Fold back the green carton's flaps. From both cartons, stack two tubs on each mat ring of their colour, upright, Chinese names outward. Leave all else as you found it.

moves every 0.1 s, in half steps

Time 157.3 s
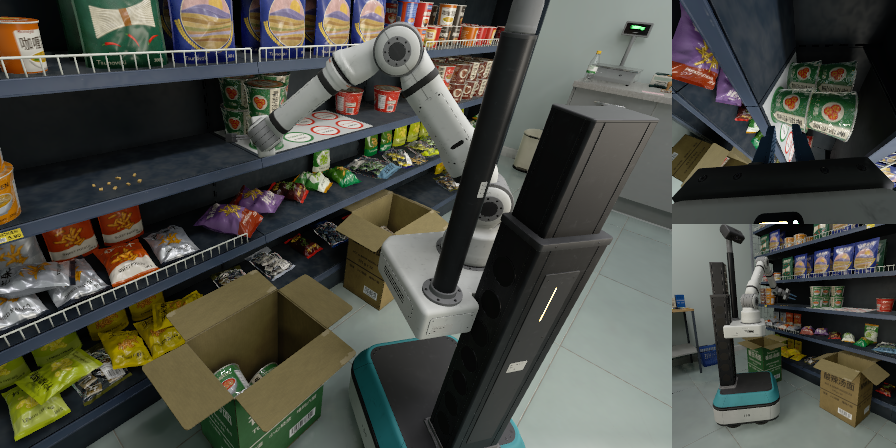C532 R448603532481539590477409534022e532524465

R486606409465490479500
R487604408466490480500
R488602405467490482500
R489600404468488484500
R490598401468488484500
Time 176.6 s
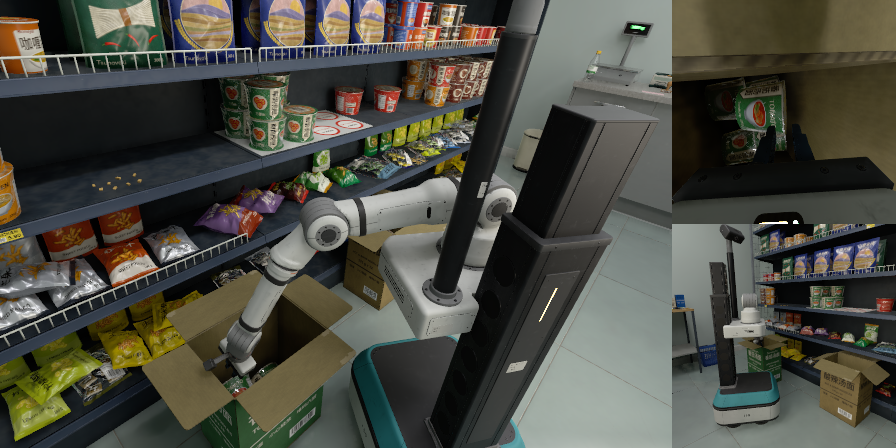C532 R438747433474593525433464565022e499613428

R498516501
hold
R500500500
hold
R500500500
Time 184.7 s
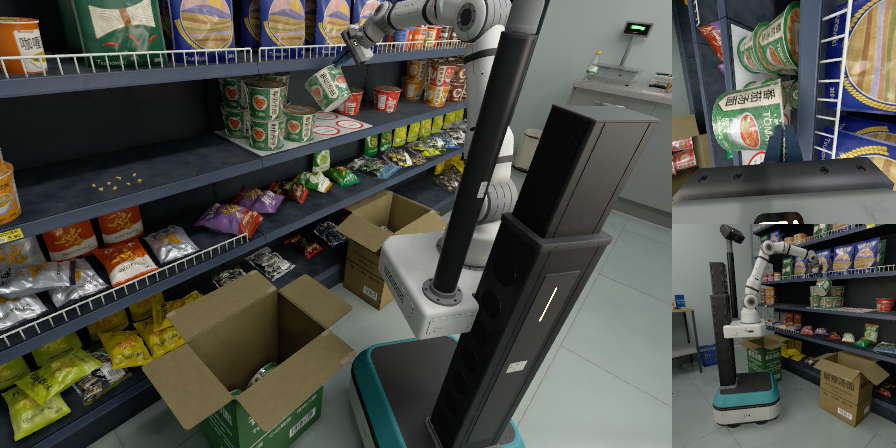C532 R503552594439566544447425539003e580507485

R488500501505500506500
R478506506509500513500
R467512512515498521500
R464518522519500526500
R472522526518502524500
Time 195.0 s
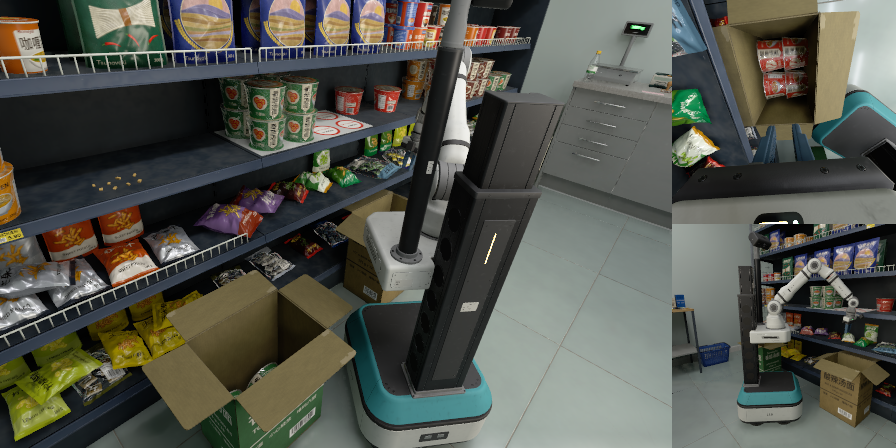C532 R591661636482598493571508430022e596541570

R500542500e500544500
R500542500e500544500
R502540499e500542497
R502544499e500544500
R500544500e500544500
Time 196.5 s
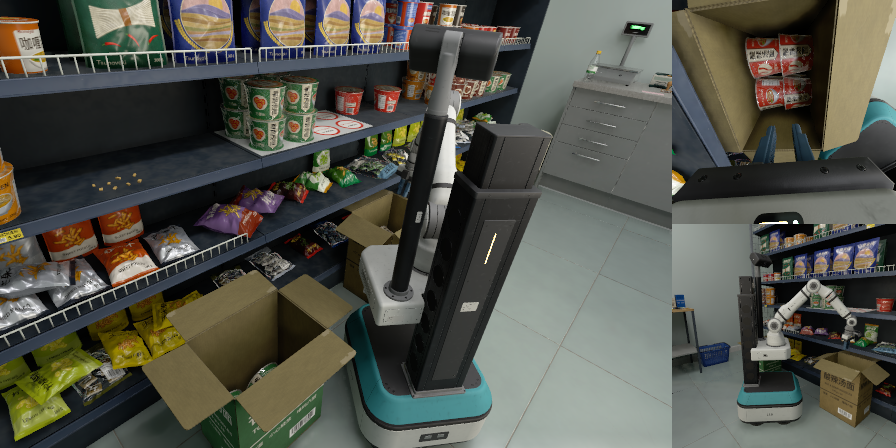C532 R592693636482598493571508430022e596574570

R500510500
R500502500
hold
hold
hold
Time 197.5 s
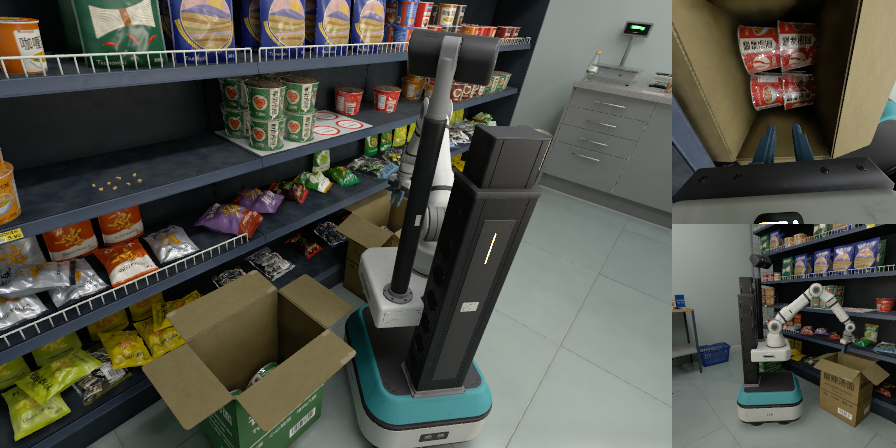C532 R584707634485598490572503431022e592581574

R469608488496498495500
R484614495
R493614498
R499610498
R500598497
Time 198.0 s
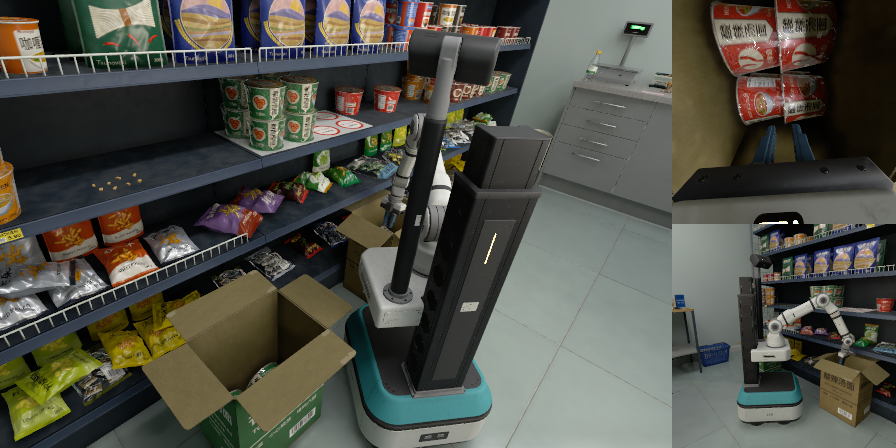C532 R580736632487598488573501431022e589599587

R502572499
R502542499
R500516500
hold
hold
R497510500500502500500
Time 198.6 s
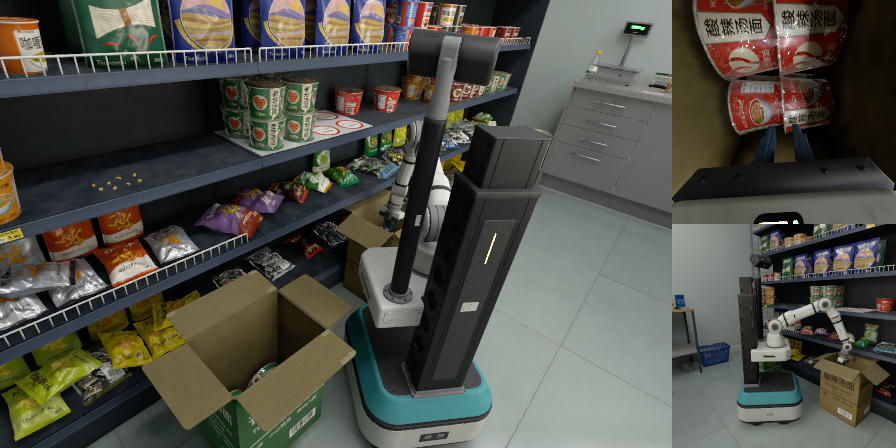C532 R581744632487598488573502431022e589607591

R494526499
R492548496
R490560493500502500500
R490560493
R492552493
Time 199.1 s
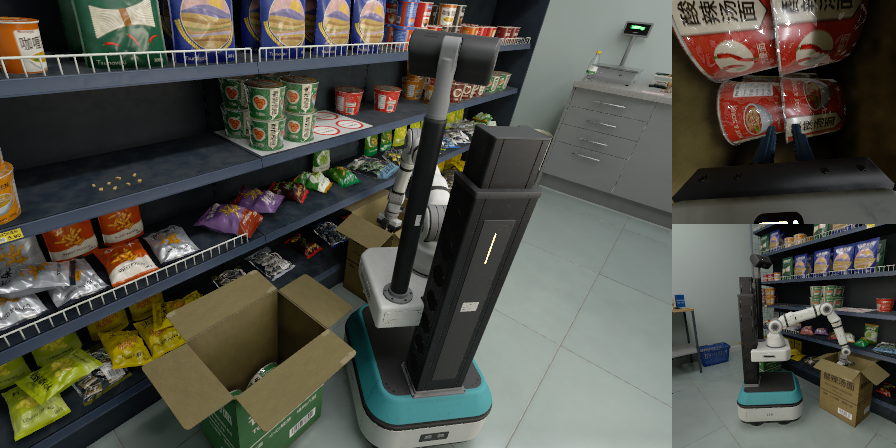C532 R578756631487598488571501430022e587616595

R494540495
R495532496
R497520500
R499516498500500500477
R499508498
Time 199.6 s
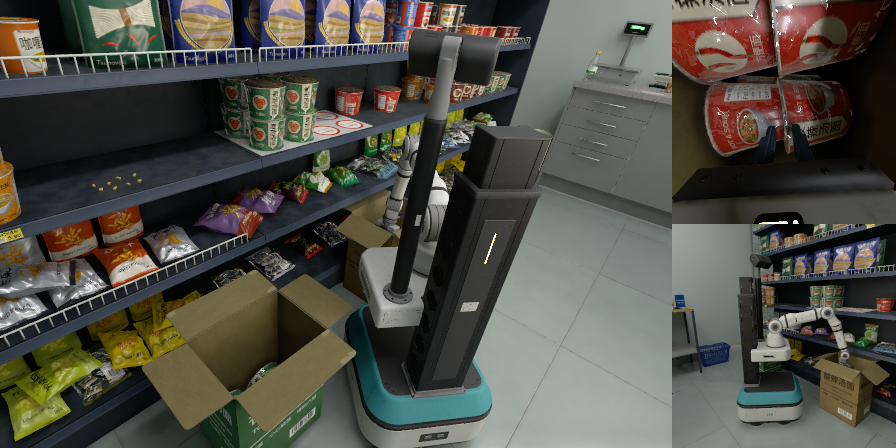C532 R577763631487598488571501430022e586622596

hold
hold
hold
hold
hold
hold
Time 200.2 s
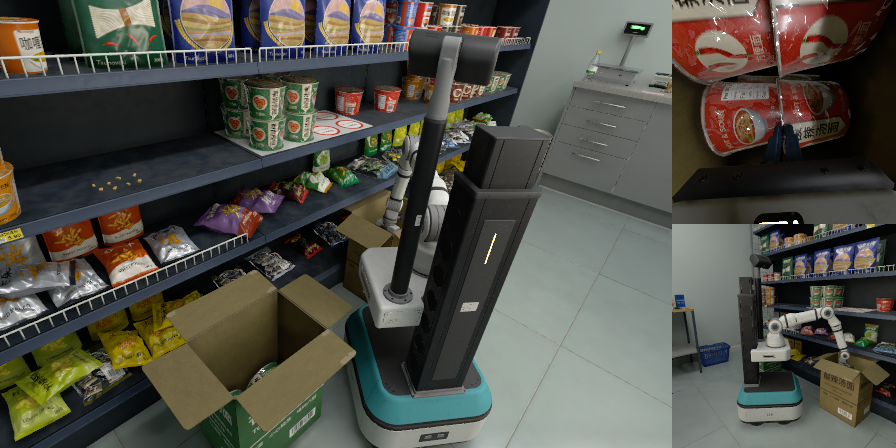C532 R577763630486598488572502430004e586622596

R500504500
R500500500
R500490500
R502476499
R501454502
R502438503
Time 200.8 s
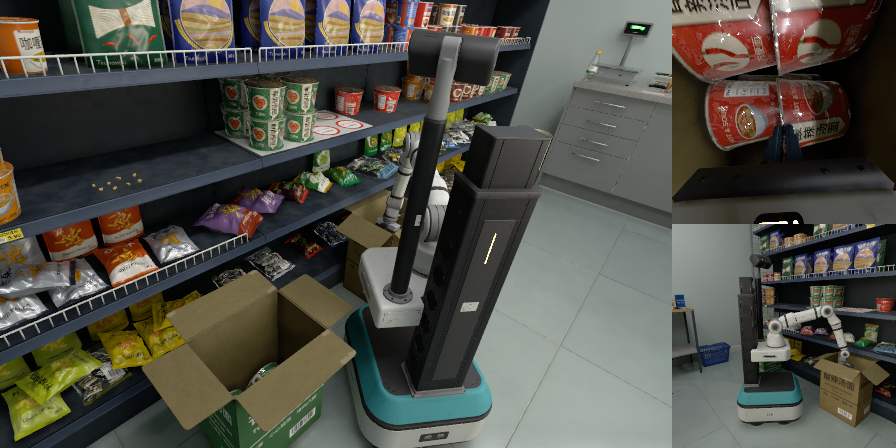C532 R578759630487598489571502430004e587618595

R501424504
R501418504
R499414506
R499414506
R499410506502500503500
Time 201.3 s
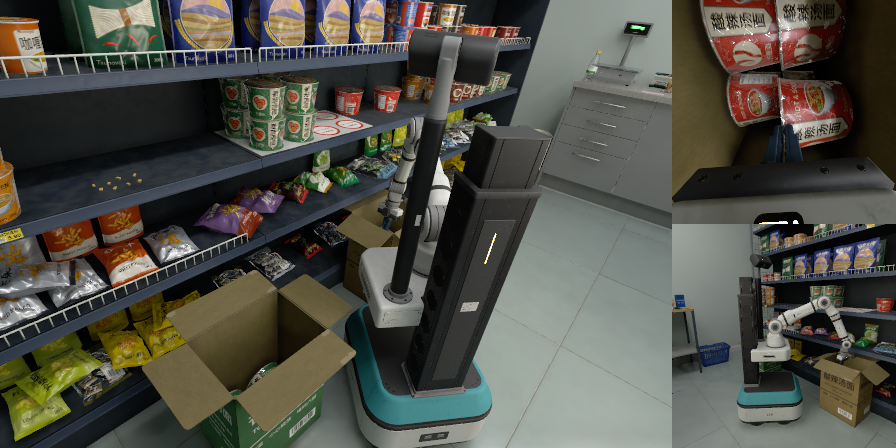C532 R578738631487598489571501430004e587602588

R497404510510500507500
R496394515519502516500
R494386519524502520500
R496382518528502522500
R496378515532502524500
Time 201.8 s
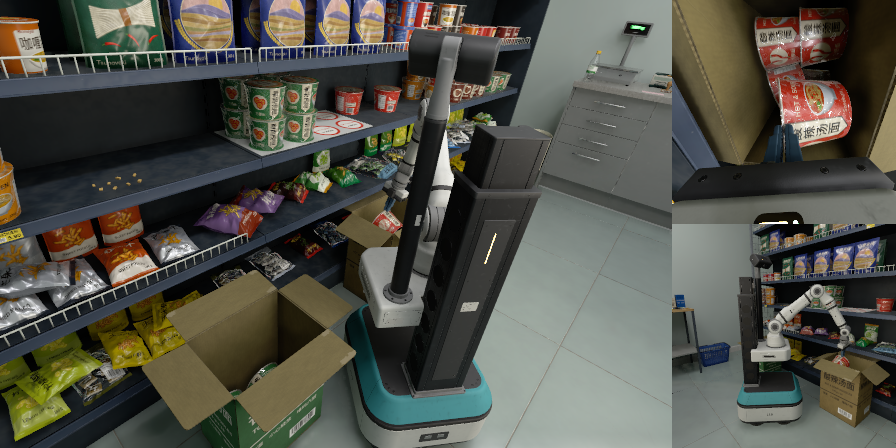C532 R576710635474596506569523431004e591581574

R503376508532502524500
R508376501531502522500
R513376491530502520500
R516376481528504522500
R510376476526504518500
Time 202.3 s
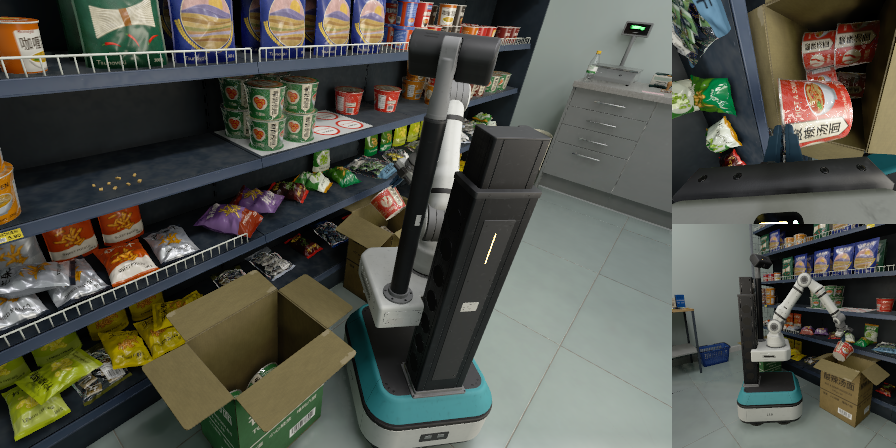C532 R579678634456584533559554441004e597562551

R500378476522504516500
R482382471515504511500
R468384469510504507500
R452386465508504504500
R447388462506504505500
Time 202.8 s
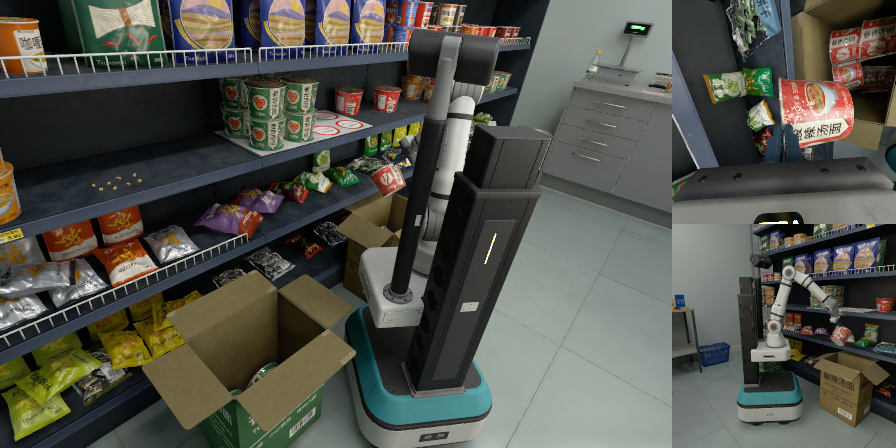C532 R573648626450574545552567447003e593551525

R443388460506502505500
R443388462505502504500
R440390465505502504500
R439390468506500505500
R438388473508500504500
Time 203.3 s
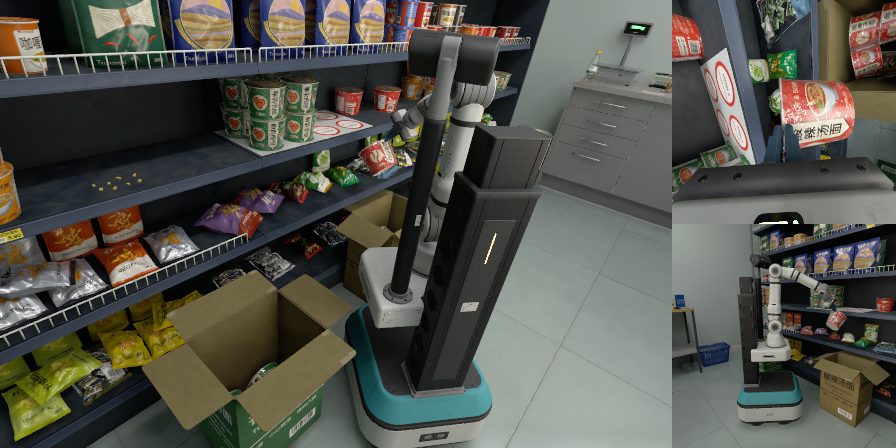C532 R558619617449570550548571449003e591547500

R436388480508500504500
R434388491505498504500
R431390501504496505500
R427396516
R426406524504498502500
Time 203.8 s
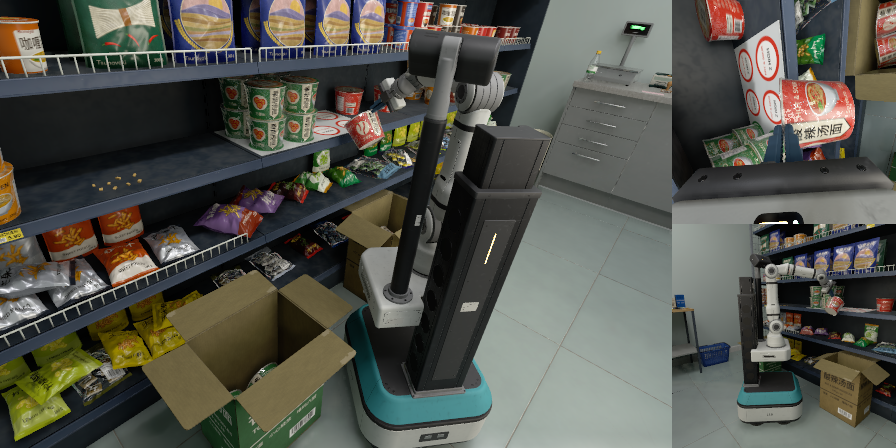C532 R541591615447567552547574452003e592547494

R432424529504498502500
R446440527
R464462519
R479480513
hold
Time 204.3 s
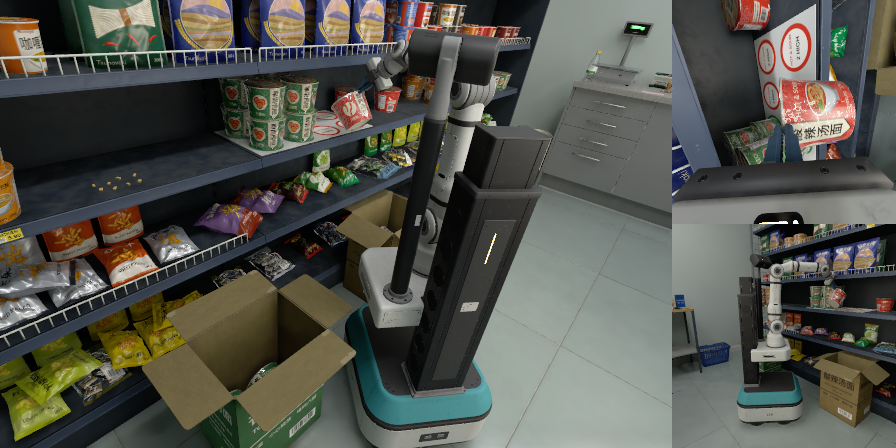C532 R528577621446566552547575454003e589547503

hold
hold
hold
R490502510
R475506520501500502500
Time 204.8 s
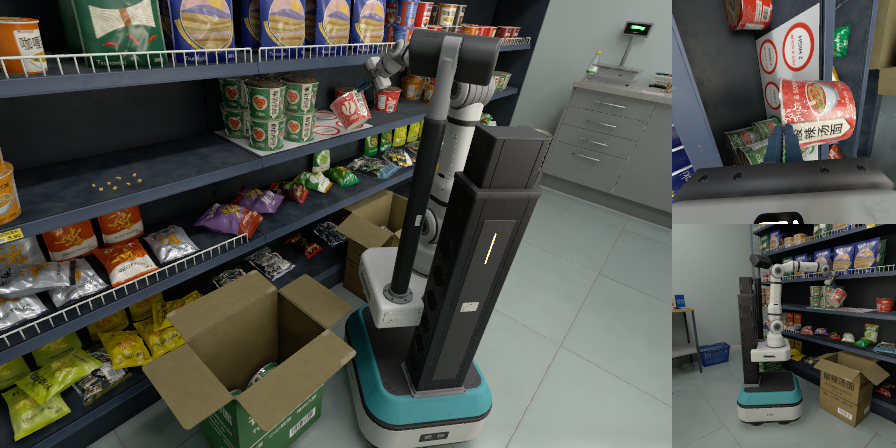C532 R527578622446566552547575454003e589547504

R454514536506500505500
R441516545509500509500
R439522545511500512500
R449524539513500515500
R469524525512500513500
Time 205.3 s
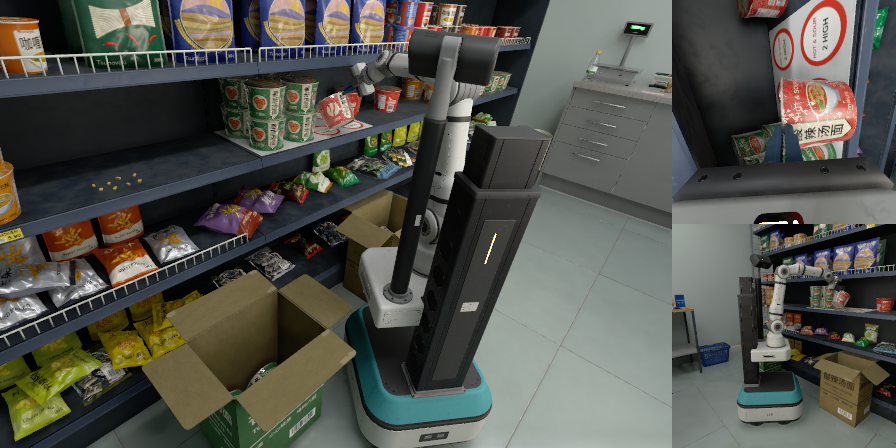C532 R513583633440556558540583461003e585548513

R483522515508500507500
R495518504505500504500
R500514497506500505500
R511514487508498511500
R517518483512498513500
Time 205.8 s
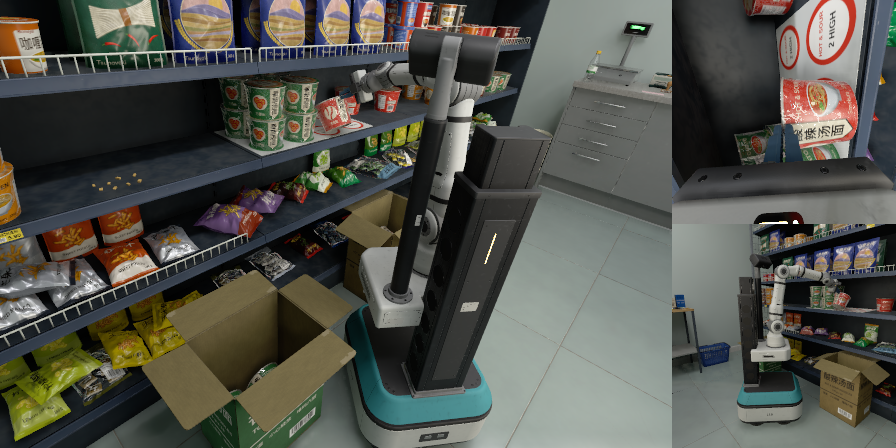C532 R513587632436547561534588468004e585548512

R521522477513500515500
R521524477515500517500
R522528476515500517500
R522530479515498517500
R522532476516498518500
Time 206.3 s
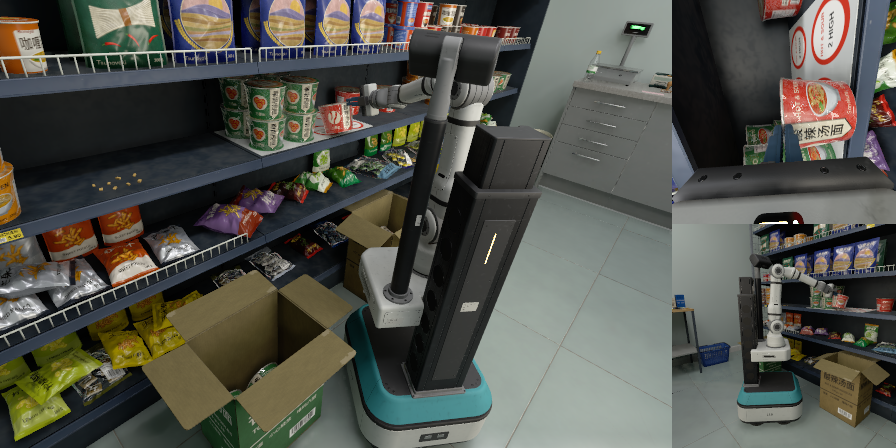C532 R520591626430526567519597482004e589547504

R523534478518500521500
R520532480517500520500
R515526489516500515500
R498514504513502511500
R483508520508502507500
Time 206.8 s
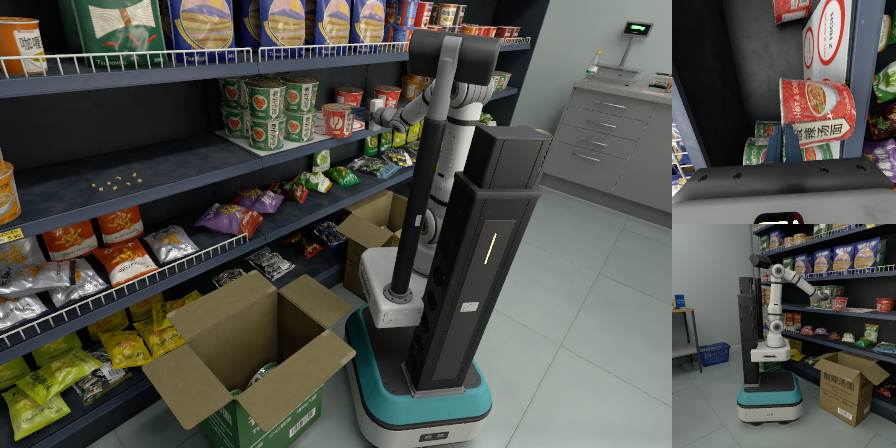C532 R523597623429506570504600496003e589547505

R464504536
R457504543501500502500
R455506540502500503500
R462510533504500505500
R478510521504500505500
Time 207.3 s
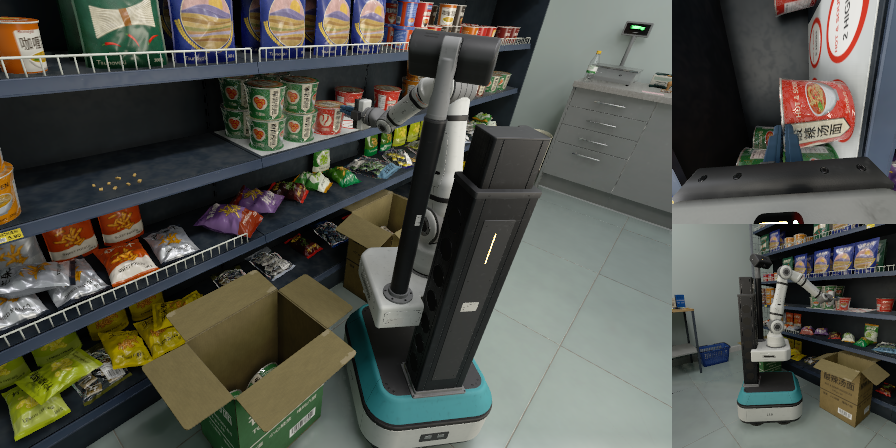C532 R513598633428501570501600499003e584549517

R490508510505500504500
R500504503
hold
hold
R500500500500500500500
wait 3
R500500500500500500513
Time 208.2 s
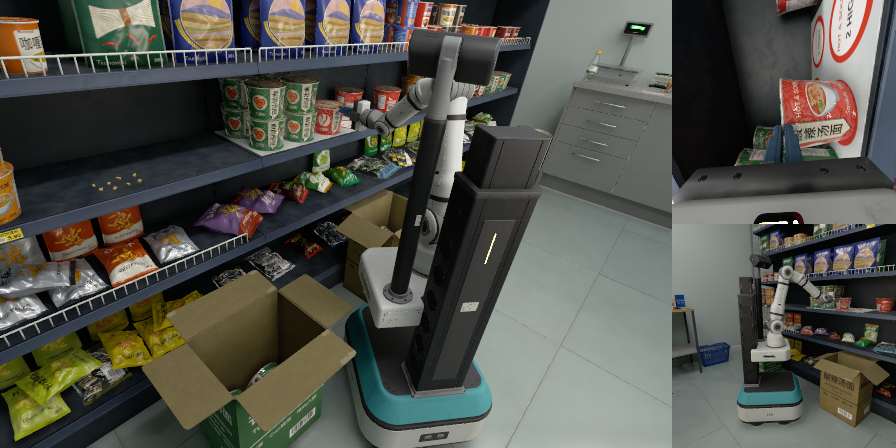C532 R512599633428499570499600501003e583550519

hold
hold
hold
R502500499
R505500496499500498500
R512500489
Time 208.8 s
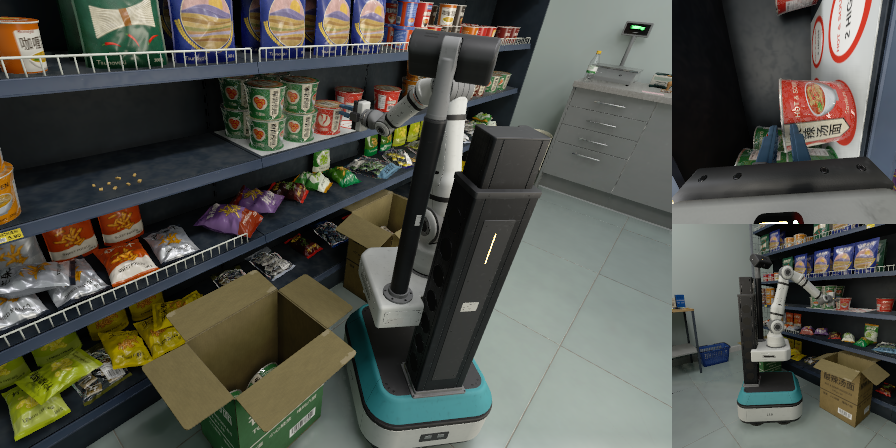C532 R513599633428499570499600501016e583550519

R527494476
R537498466496498498506
R540516463491494491500
R534550472483488483500
R531590488474486477500
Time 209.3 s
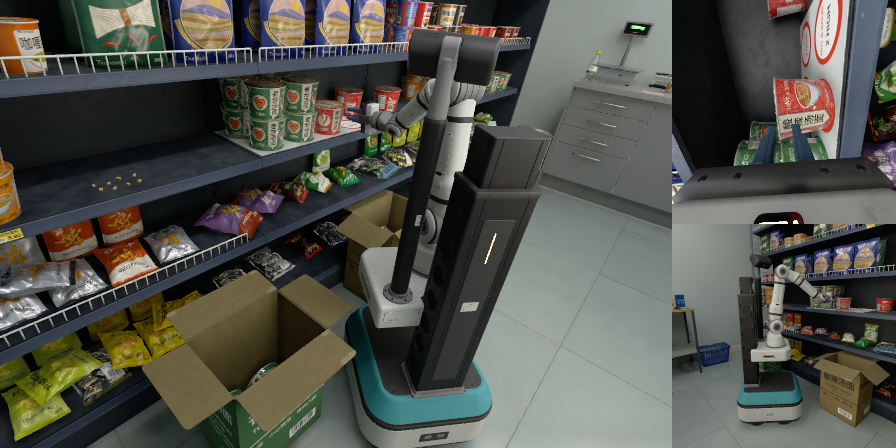C532 R521603626426508566506600494022e587548512

R530618503467486472500
R534632512465486469500
R539630516466488468500
R546628519468492469500
R551626519469494471500
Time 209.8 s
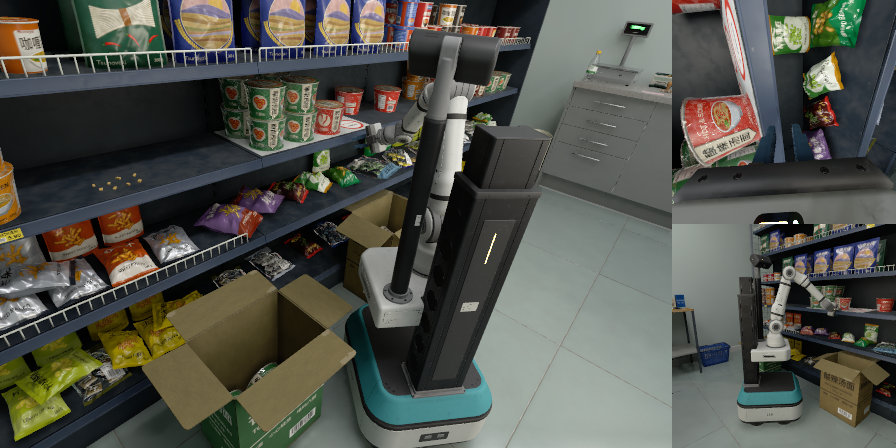C532 R530635628427545550533589468022e586551527

R557624520470496472500
R560620521471498474500
R561618522474498474500
R565616522474500474500
R566616519475500476500
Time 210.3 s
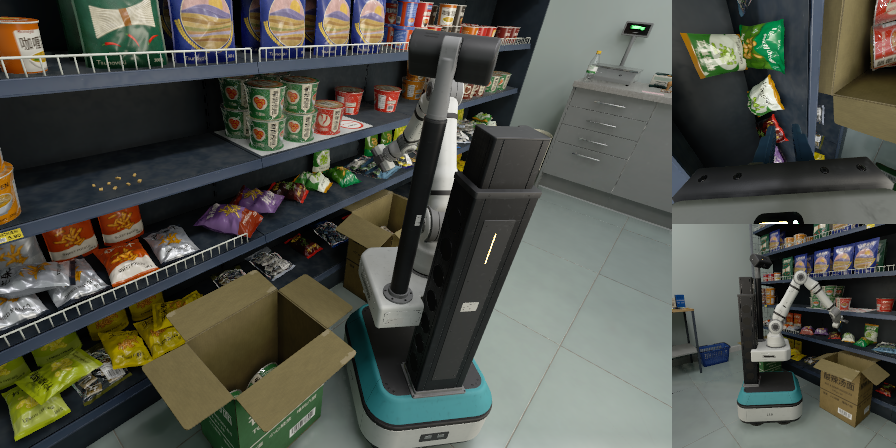C532 R546667634439572534552568449022e587560548

R567614518478500477500
R567614518478500477500
R568612515479500478500
R568612512482500479500
R563612508484500482500
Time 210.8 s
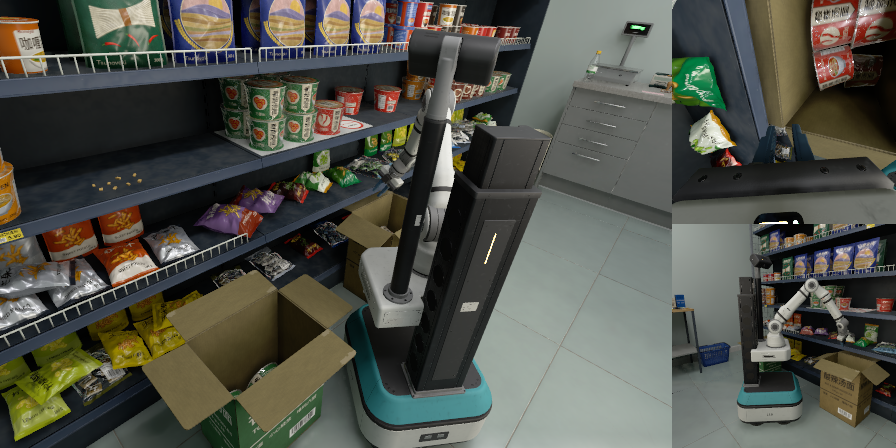C532 R564696639455587518564546438022e590574568

R551612505487500485500
R537612503492502489500
R518610501
R506608498
R502608499499500498500
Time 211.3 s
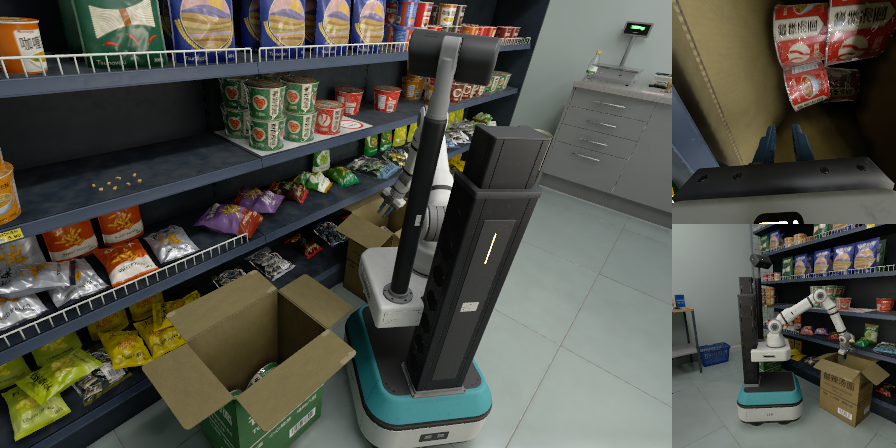C532 R572726639462592512567536435022e593593583

R500606500
R500600500
R500584497
R500556497
R500528500
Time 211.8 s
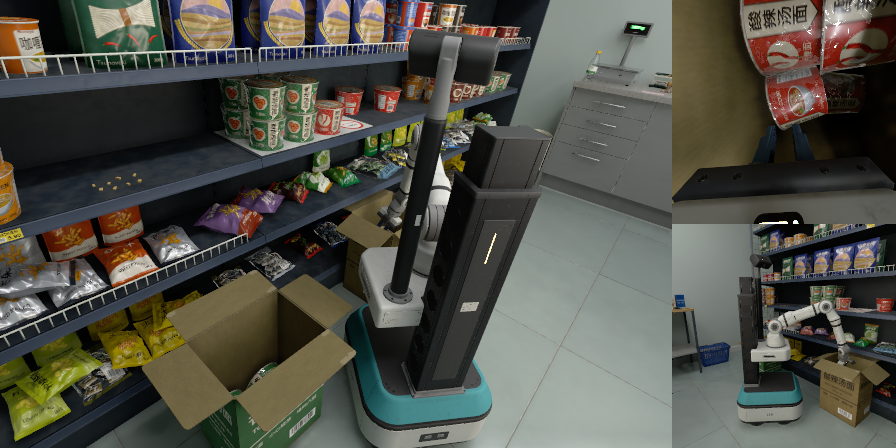C532 R572749639462592512567536435022e593611593

R501510502
R500502500
hold
hold
hold
R503496500500494497540
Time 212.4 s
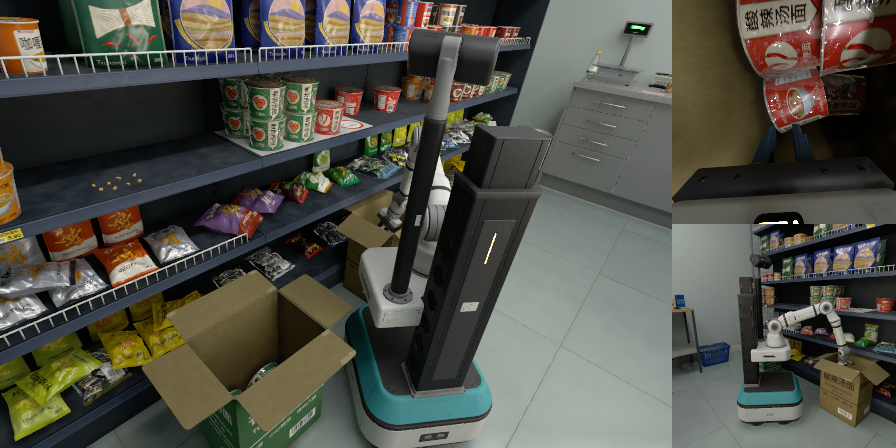C532 R572750639463592512567536435022e593612593

R507492500499486491540
R514484499498476484540
R518480501496470478540
R520480503497474480540
R514488502498482484540
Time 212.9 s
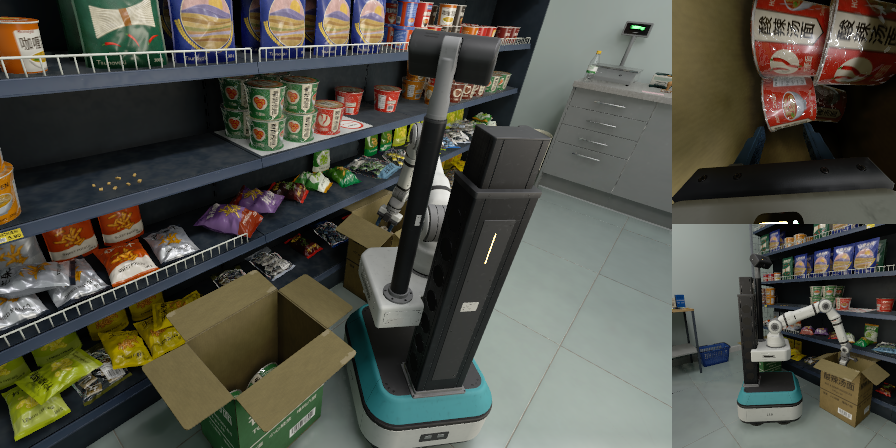C532 R576747639474596504583524449058e590609592

R508494501500490493540
R503498500500496497540
R500498500500500500534
R500500500
hold
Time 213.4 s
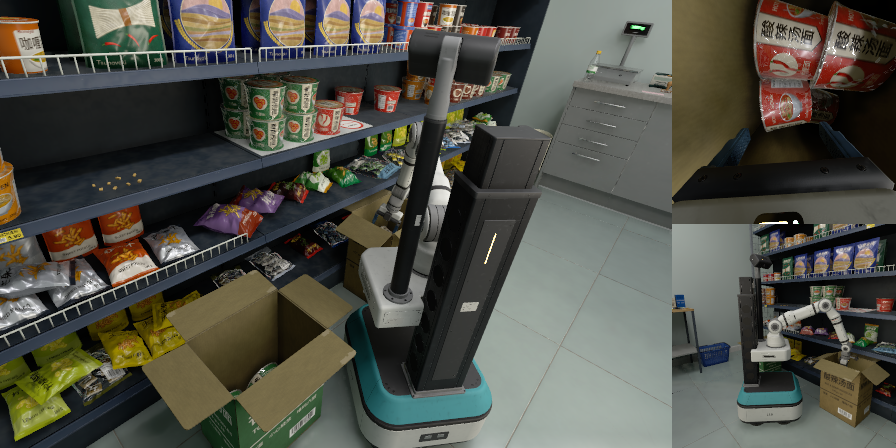C532 R577746640477597503585521453103e590608592

R500500500
R500500500
R497512500
R493528500
R488550501
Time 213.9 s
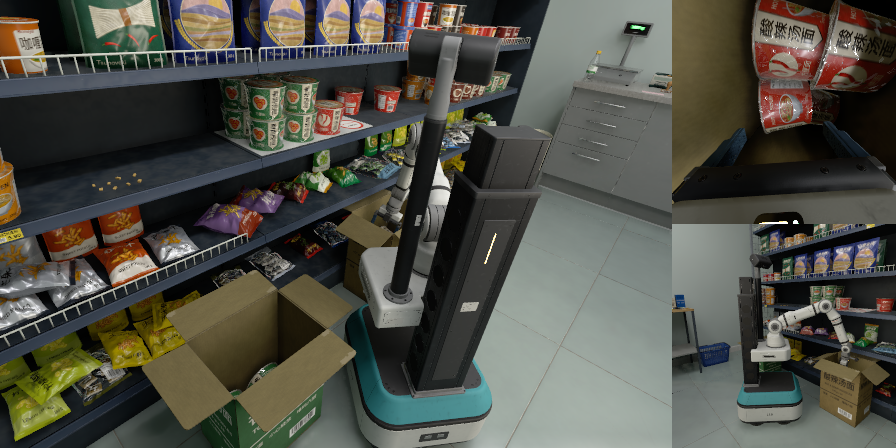C532 R576749640477597503585521452110e590611593

R487562502
R487562502
R487552502
R490540500
R493534500
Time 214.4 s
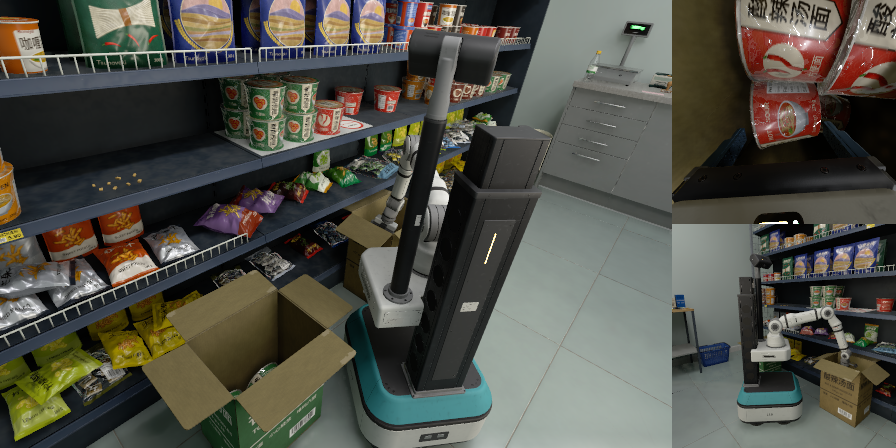C532 R573763640477597502585521452110e587623597

R496524501
R496518501
hold
R500502500500500500460
R502500499500500500460
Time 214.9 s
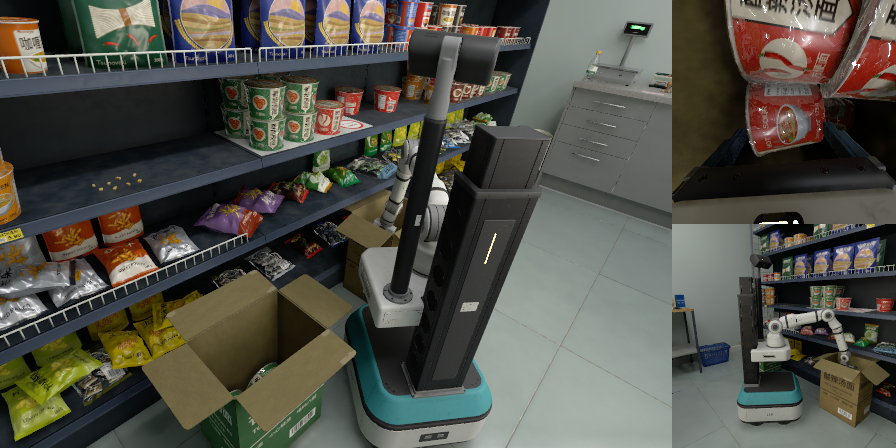C532 R572767641477597503585521452110e587627597

R503498498500500500460
R503498498500500500460
R505498496500500500460
R506498495499500498460
R507500492499500498460
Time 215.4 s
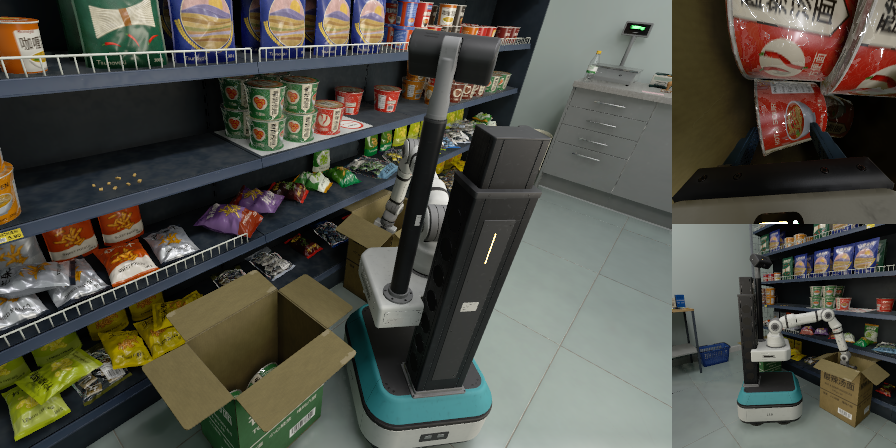C532 R573767640477597503585521452068e587626597

R504498499500500500460
R504498499500500500463
R505500496
R505500494
R505498496
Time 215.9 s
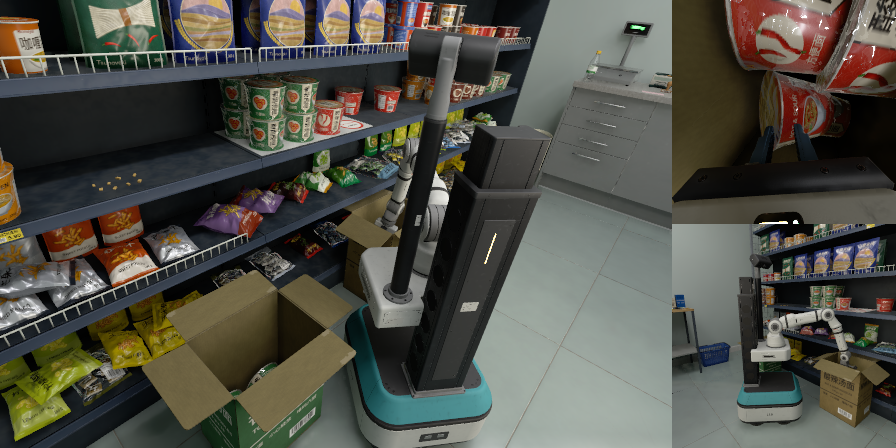C532 R574766640477597503585522452026e588625597

R503494498
R502476499
R503454500
R507430502
R511420502
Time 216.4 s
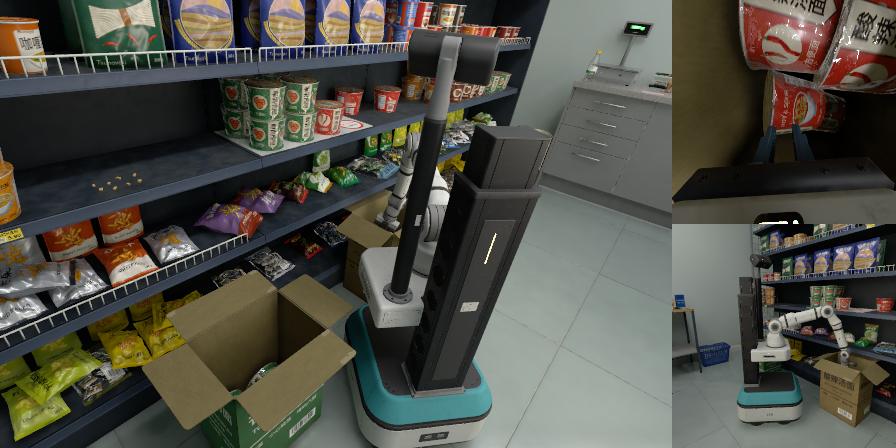C532 R575757640477597503585521452022e589618595

R510430500
R507452500
R504476499
hold
hold
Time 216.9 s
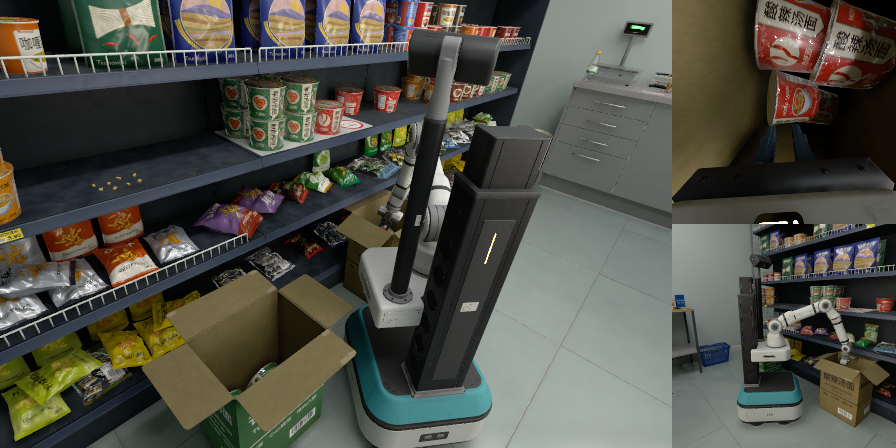C532 R577746640477597503585521452022e590609592

hold
R494510502502506503500
R489522505506512508500
R484538509509522513500
R483546515511528515500
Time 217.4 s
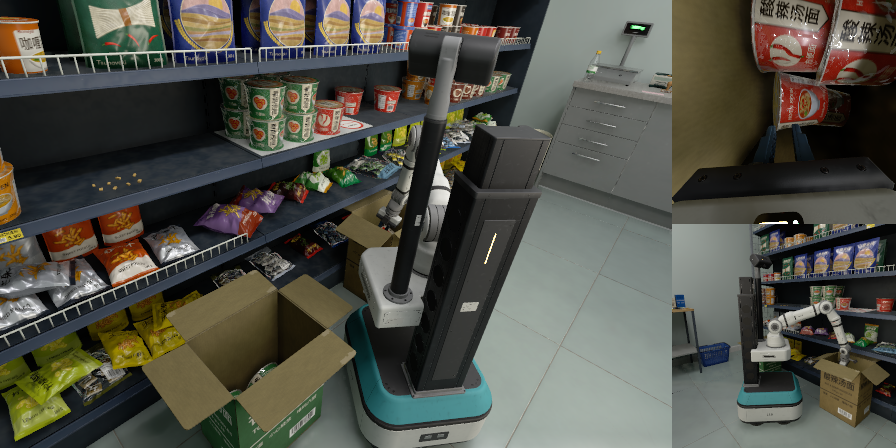C532 R574752641472595510578529444022e590612593

R483550515511528515500
R485548513509524513500
R488544511508516507500
R488540511505508504500
R487534509
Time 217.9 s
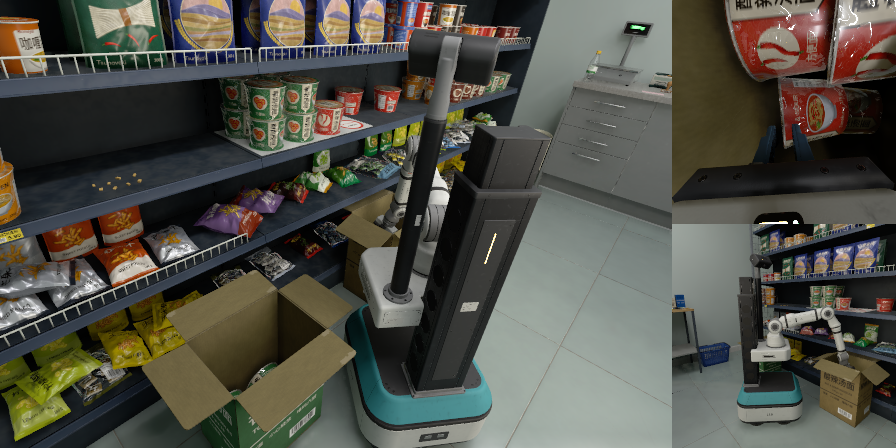C532 R571764644467592520566538436022e590623597

R489528505
R492518503
R494514502500502500478
hold
R494510499498500501500
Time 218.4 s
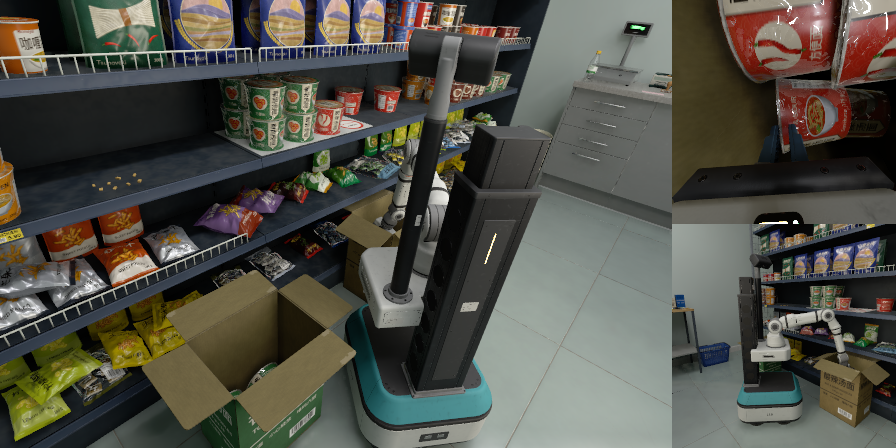C532 R570766645467592521566538435011e589627597

hold
hold
R496510498
hold
hold
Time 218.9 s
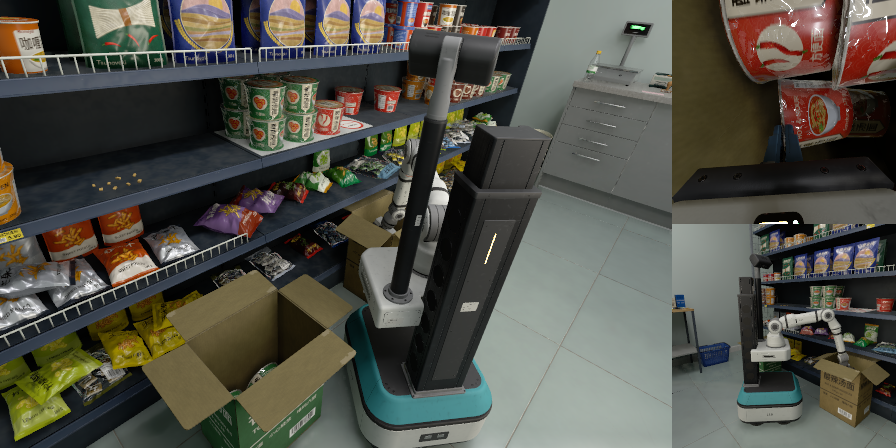C532 R570766645467592521566538435004e589626597

hold
R495510496
R496506495
R499496496
R504482495
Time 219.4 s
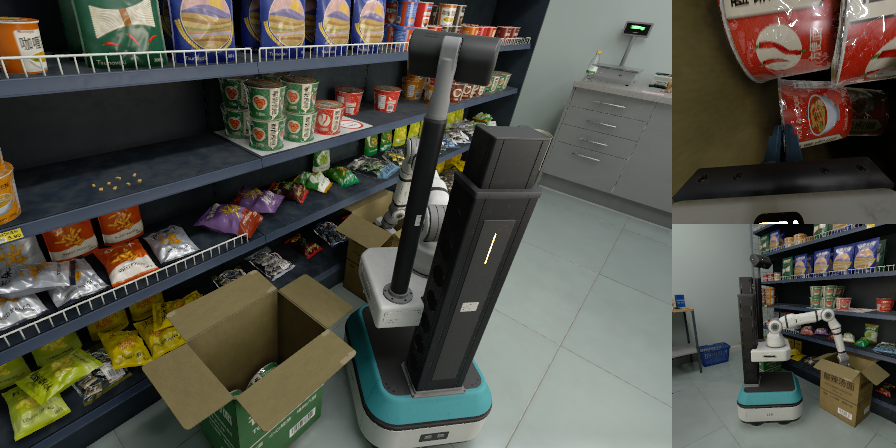C532 R570765645467592520566538435004e589626597

R511458492501500502500
R519436486504500502500
R525420484505500504500
R528412484505500504500
R525400490505500504500
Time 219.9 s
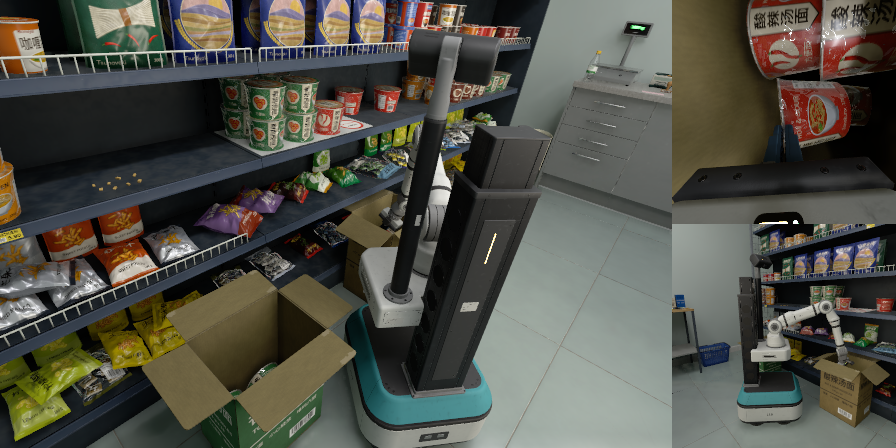C532 R575747641464590524565542437004e594611593

R518392494504500502500
R513384498503500500500
R510378500503502500500
R507376502504502502500
R508376504
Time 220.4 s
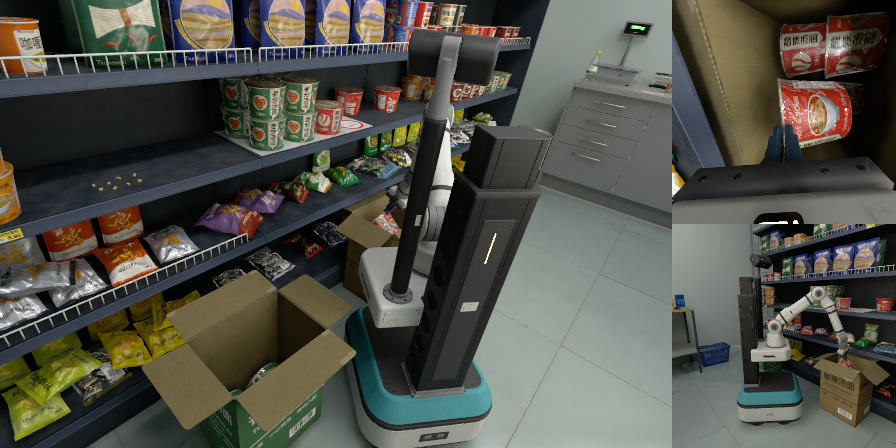C532 R578717641463589527563545437004e596587579

R510376503504500502500
R510374500505500504500
R509374496510502507500
R510374493513502511500
R512372489517502513500
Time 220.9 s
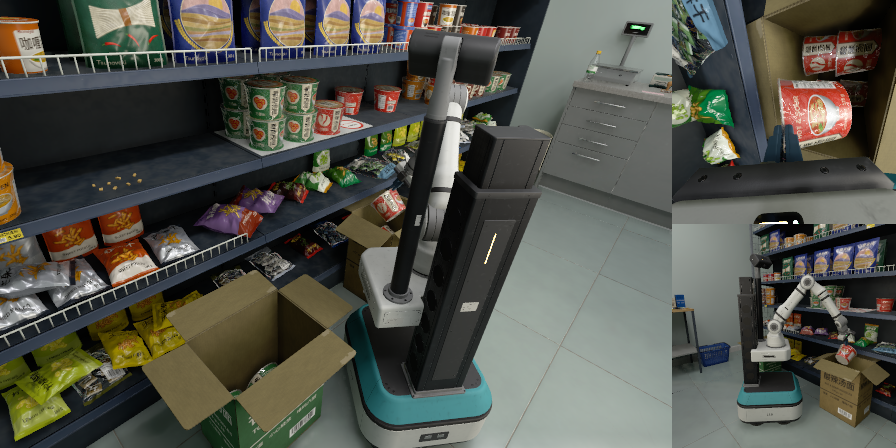C532 R581684640459584534560554440004e597568560

R509372486518502514500
R500372483517502513500
R490374483513502511500
R475376479509504506500
R466376478507506502500
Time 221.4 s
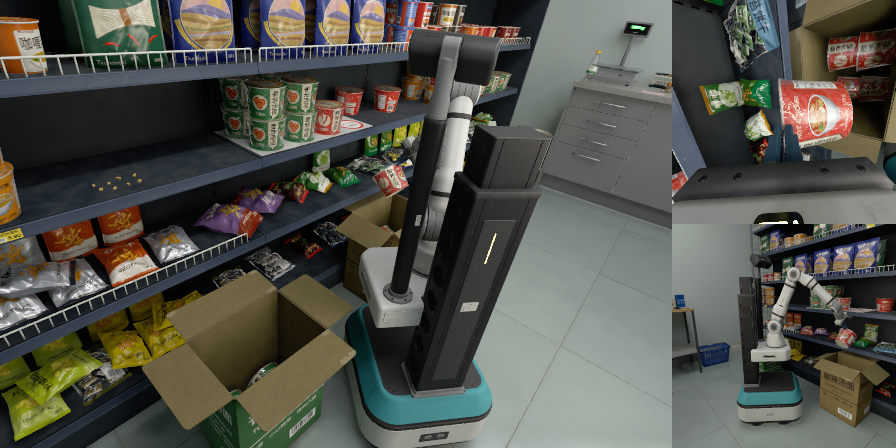C532 R578651635453576545553565446004e596554536

R457376475503508500500
R457378475503508500500
R455378476504508502500
R455378476506508501500
R454378474506508501500
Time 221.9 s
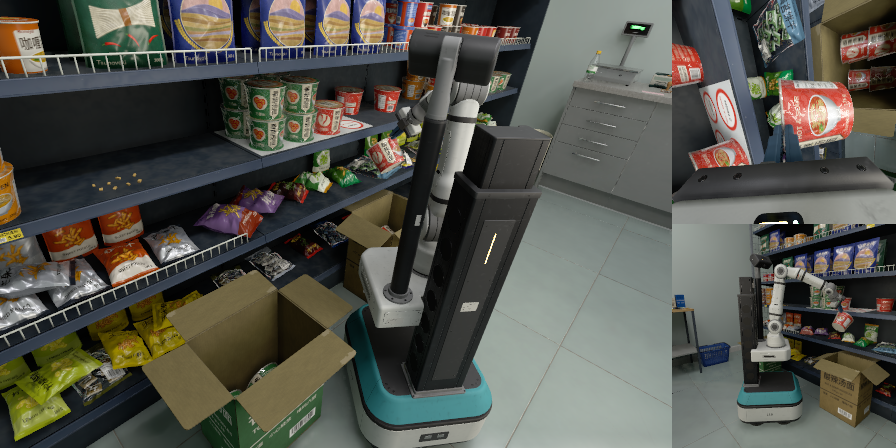C532 R567620628457575551549567444004e591548512

R452378475505506504500
R450378479506504505500
R449378481506502505500
R445378483506502505500
R442380485506500505500
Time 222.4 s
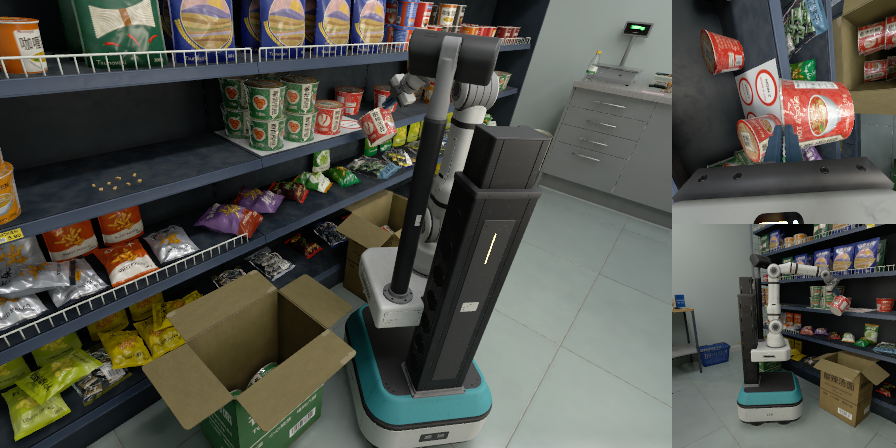C532 R554588623456570556545571445004e591547498

R437382489506496505500
R433382489506492505500
R428388496505490506500
R424396498504488505500
R430414499504488505500
